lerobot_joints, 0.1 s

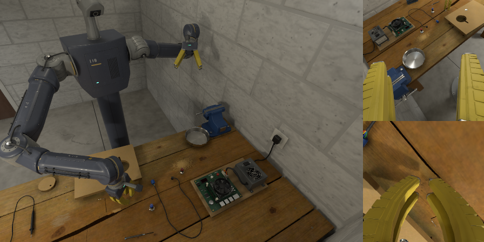R joints 71 35 -80 83 -131 97 -14, 664 -205 31, 3 13 -99, 52 -85 -10, 14. L joints -26 69 66 141 -95 88 -31, 351 380 370, 60 -56 -58, -71 -70 -5, 110. Camera 1117 -295 871, -57 48 -67, 62 79 4
{"right_j1.pos": 71.1, "right_j2.pos": 35.1, "right_j3.pos": -79.6, "right_j4.pos": 83.5, "right_j5.pos": -130.6, "right_j6.pos": 97.0, "right_j7.pos": -14.2, "right_grip.pos": 13, "left_j1.pos": -25.9, "left_j2.pos": 68.9, "left_j3.pos": 66.4, "left_j4.pos": 141.2, "left_j5.pos": -95.3, "left_j6.pos": 88.2, "left_j7.pos": -30.6, "left_grip.pos": 100}

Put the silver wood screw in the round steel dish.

{"right_j1.pos": 70.6, "right_j2.pos": 34.2, "right_j3.pos": -79.4, "right_j4.pos": 83.1, "right_j5.pos": -134.2, "right_j6.pos": 100.4, "right_j7.pos": 0.7, "right_grip.pos": 11, "left_j1.pos": -25.9, "left_j2.pos": 68.8, "left_j3.pos": 66.4, "left_j4.pos": 141.1, "left_j5.pos": -95.3, "left_j6.pos": 88.2, "left_j7.pos": -30.6, "left_grip.pos": 100}
